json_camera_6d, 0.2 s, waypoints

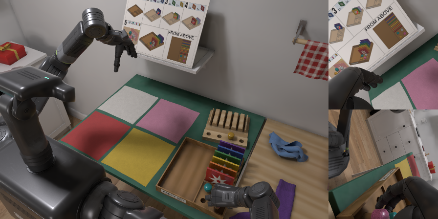R 197 341 945, 3 39 92, -99 -10 8, 22, tips 13 26 124, 24 63 125, 6 62 125, -10 43 56, -22 42 51. L -152 -187 1010, 3 74 67, -51 59 -63, 96, tips 15 12 123, 21 -106 124, 4 -106 125, -13 -107 122, -28 -104 102. Base. Camera 956, -3 -74 -67
{"right": {"position": [0.197, 0.341, 0.945], "rotation": [-0.121, 0.914, -0.388, -0.992, -0.099, 0.077], "gripper": 0.022, "thumb": [0.013, 0.026, 0.124], "index": [0.024, 0.063, 0.125], "middle": [0.006, 0.062, 0.125], "ring": [-0.010, 0.043, 0.056], "little": [-0.022, 0.042, 0.051]}, "left": {"position": [-0.152, -0.187, 1.010], "rotation": [0.860, 0.326, -0.394, -0.510, 0.586, -0.629], "gripper": 0.096, "thumb": [0.015, 0.012, 0.123], "index": [0.021, -0.106, 0.124], "middle": [0.004, -0.106, 0.125], "ring": [-0.013, -0.107, 0.122], "little": [-0.028, -0.104, 0.102]}, "base": [0.000, 0.000, 0.000]}

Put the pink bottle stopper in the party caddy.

{"right": {"position": [0.197, 0.349, 0.952], "rotation": [-0.118, 0.914, -0.388, -0.992, -0.093, 0.081], "gripper": 0.007, "thumb": [0.017, 0.044, 0.119], "index": [0.022, 0.053, 0.122], "middle": [0.006, 0.055, 0.123], "ring": [-0.010, 0.043, 0.056], "little": [-0.022, 0.042, 0.051]}, "left": {"position": [-0.152, -0.187, 1.011], "rotation": [0.860, 0.324, -0.395, -0.510, 0.586, -0.630], "gripper": 0.096, "thumb": [0.015, 0.012, 0.123], "index": [0.021, -0.106, 0.124], "middle": [0.004, -0.106, 0.125], "ring": [-0.013, -0.107, 0.122], "little": [-0.028, -0.104, 0.102]}, "base": [0.000, 0.000, 0.000]}
